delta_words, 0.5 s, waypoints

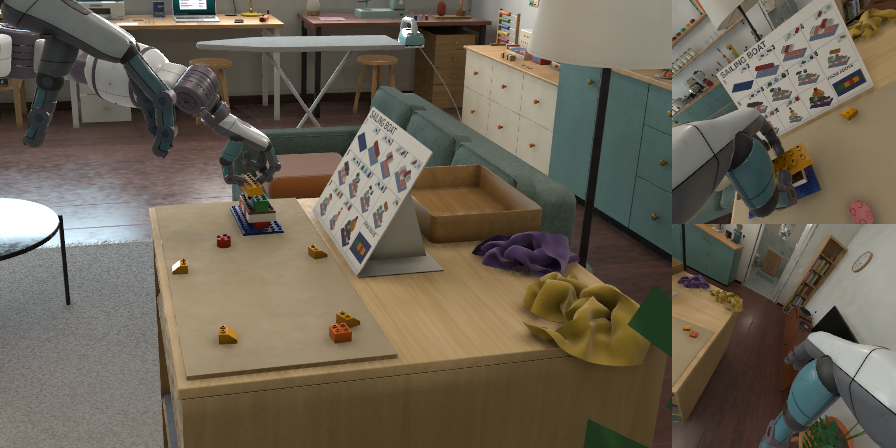R -259 250 953, -1 100 0, 100 1 -1, 119, tips 21 -14 152, 30 130 154, 6 130 155. L -182 612 1914, 0 100 1, -93 0 -36, 13, tips 25 -34 134, 27 -80 135, 9 -55 79. Base. Camera 736, 1 35 94, 100 -2 0

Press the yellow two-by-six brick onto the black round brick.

R right 0 tipaway 0t500500500 L right 2 away 89 cw 5 close 13t501485494i502514493m500500500 B500500500
